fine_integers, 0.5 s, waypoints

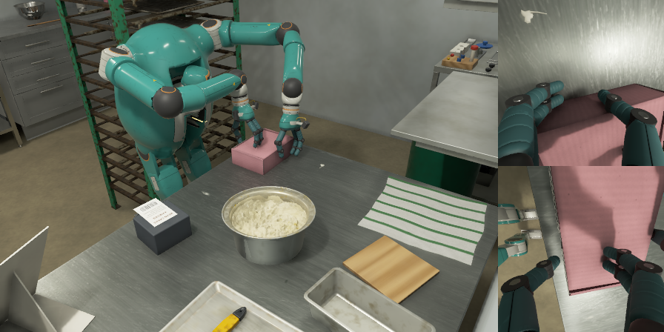R 394 19 70, 18 0 -98, 98 3 18, 64, tips 0 -41 146, 12 41 146, -12 41 147. L 529 85 38, 11 -24 -96, -17 -96 22, 51, tips 0 34 145, 12 -33 147, -12 -34 146. Base. Camera 1285 -976 790, -57 63 -53, 76 65 -4
39374,1919,7039,20917,21532,1899,6403,0,-4055,14562,1152,4063,14638,-1151,4053,14655,52896,8462,3831,28906,-2291,1856,5071,0,3416,14541,1152,-3338,14654,-1151,-3393,14647,0,0,0

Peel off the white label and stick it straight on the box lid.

39232,921,12402,19924,22333,2648,4385,0,-2856,14562,1152,2600,14701,-1151,2589,14722,53785,8990,10607,29365,-919,1617,3300,0,2218,14543,1151,-2138,14654,-1151,-2193,14647,5,-14,4
